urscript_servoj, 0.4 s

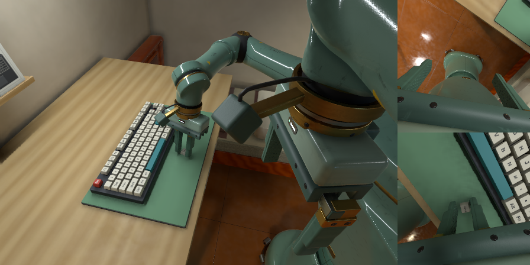R joints 112 62 -84 122 -121 103 -26, 525 -243 29, 10 14 -99, 81 -59 0, 24. L joints 158 26 -83 104 -91 129 -140, 411 76 293, 0 0 -100, 0 -100 0, 110. Torso joints 86. Base. Camera 533 227 537, -8 -72 -69, -100 8 3
servoj([1.9634, 1.0873, -1.4602, 2.1312, -2.1097, 1.7898, -0.4572]) # right
rq_move(199) # right
servoj([2.7506, 0.4459, -1.4468, 1.8133, -1.5825, 2.2554, -2.4443]) # left
rq_move(0) # left
set_torso([0.086])
set_base([0.000, 0.000, 0.0000])

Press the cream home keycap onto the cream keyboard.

servoj([1.9567, 1.0897, -1.4618, 2.1318, -2.1126, 1.7834, -0.4535]) # right
rq_move(226) # right
